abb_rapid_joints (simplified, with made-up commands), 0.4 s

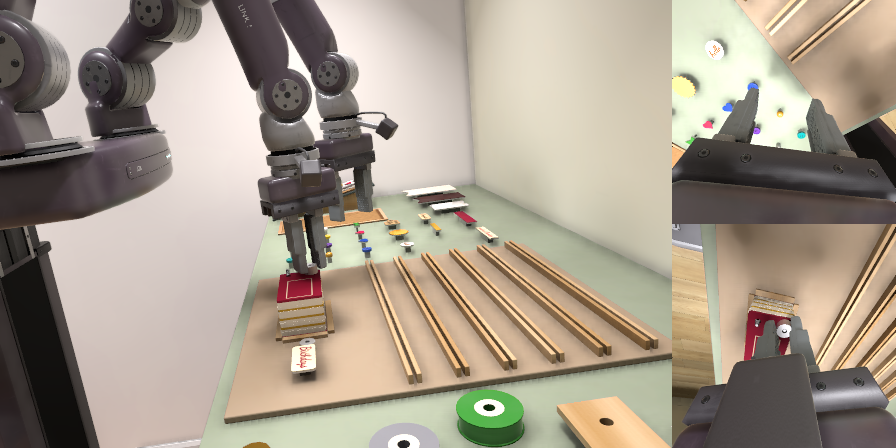R joints -9 12 58 94 -1 16 -104, 364 -144 79, 1 0 -100, 92 39 1, 18. L joints -23 54 -9 109 0 26 151, 446 30 104, 0 0 -100, -78 -62 0, 57. Torso joints 752. Base. Camera 369 -836 292, 5 97 -23, 99 -9 -12
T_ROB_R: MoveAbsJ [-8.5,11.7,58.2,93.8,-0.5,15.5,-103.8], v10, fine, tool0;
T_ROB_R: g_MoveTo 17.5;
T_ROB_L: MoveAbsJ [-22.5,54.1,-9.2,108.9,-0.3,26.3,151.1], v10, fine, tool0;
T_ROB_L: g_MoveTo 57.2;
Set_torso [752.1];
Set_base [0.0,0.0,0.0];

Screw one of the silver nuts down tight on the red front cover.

T_ROB_R: MoveAbsJ [-8.7,10.5,60.1,92.1,-0.9,16.6,-73.3], v20, fine, tool0;
T_ROB_R: g_MoveTo 0.0;
T_ROB_L: MoveAbsJ [-22.5,54.2,-9.4,109.0,-0.3,26.2,151.1], v10, fine, tool0;
Set_base [0.1,0.0,0.0];
